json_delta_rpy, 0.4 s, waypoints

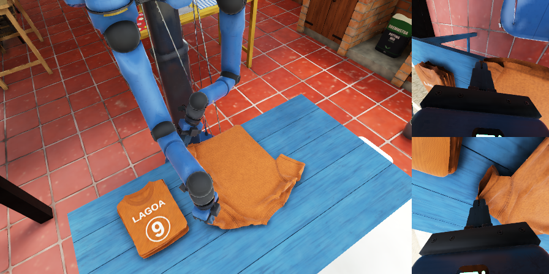R 598 -227 844, 13 0 -99, -55 84 -7, 3. L 249 -148 839, 4 -46 -89, 11 89 -45, 2. Base. Camera 863 -331 1676, -56 27 -79, 51 86 -7

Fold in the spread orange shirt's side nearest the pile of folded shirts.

{"right": {"position": {"x": 8.0, "y": -7.2, "z": -18.9}, "rotation": {"roll": 0.2, "pitch": 1.9, "yaw": -3.9}, "grip": 0.00}, "left": {"position": {"x": -1.0, "y": -12.3, "z": -14.9}, "rotation": {"roll": -1.0, "pitch": 2.6, "yaw": 2.8}, "grip": 0.00}, "base": {"forward": -0.1, "left": 0.0, "turn_left": 0.0}}
